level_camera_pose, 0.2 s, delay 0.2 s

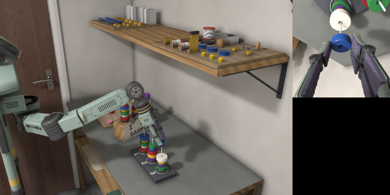R 48 637 1030, 41 91 -7, 18 0 98, 34. Base. Camera 822, -1 39 92, 100 2 0
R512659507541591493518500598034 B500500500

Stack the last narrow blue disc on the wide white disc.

R513660507542590492518500598000
